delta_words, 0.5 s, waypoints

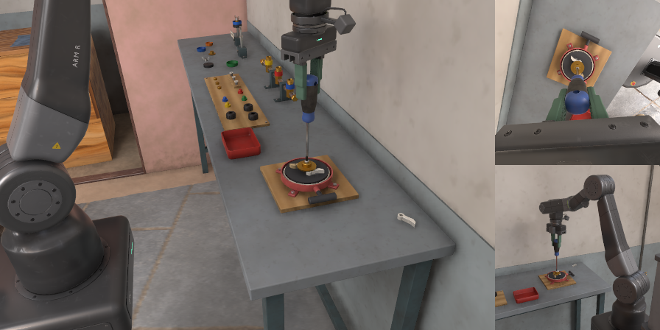R 106 308 763, 0 100 0, -75 0 -66, 31. Base. Camera 542, -3 53 84, 100 6 0

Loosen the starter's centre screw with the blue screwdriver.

R down 2 near 1 ccw 61 close 9 B500500500
